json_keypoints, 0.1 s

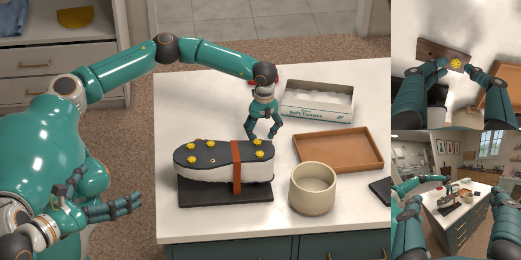R 283 -251 450, 54 84 -7, 84 -54 1, 126, tips 0 -75 146, 12 74 147, -12 74 147. L 575 384 51, 0 0 -100, 94 35 0, 31, tips 0 25 146, 12 -24 147, -12 -24 147. Base. Camera 603 -1137 1364, -12 75 -65, 99 12 -4
{"right": {"points": [218.0, -351.3, 458.2, 221.1, -211.1, 449.4, 344.2, -289.9, 450.8], "thumb": [0.0, -74.9, 145.6], "index": [11.5, 73.6, 146.7], "middle": [-11.5, 73.6, 146.7]}, "left": {"points": [574.6, 384.6, 170.7, 599.1, 393.6, 50.8, 550.9, 375.4, 50.6], "thumb": [0.0, 24.8, 145.6], "index": [11.5, -23.8, 147.1], "middle": [-11.5, -23.9, 146.8]}, "base": [0.0, 0.0, 0.000]}

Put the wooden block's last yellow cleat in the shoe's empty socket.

{"left": {"points": [575.6, 383.4, 167.7, 597.1, 391.4, 47.8, 555.0, 375.5, 47.6], "thumb": [0.0, 22.3, 145.1], "index": [11.5, -20.8, 146.7], "middle": [-11.5, -21.9, 146.3]}, "base": [0.0, -0.2, 0.000]}
